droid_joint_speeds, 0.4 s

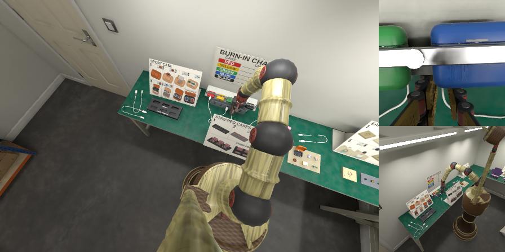R joints -6 60 13 85 0 23 6, 643 66 49, -2 0 -100, 1 -100 0, 15. Torso joints 428. Base. Camera 31 213 1093, 33 13 -93, 35 -94 0

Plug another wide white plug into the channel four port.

[0.01, 0.03, -0.02, -0.06, 0.00, 0.06, -0.01, 0.94, 0.000, 0.000, 0.000, 0.000]
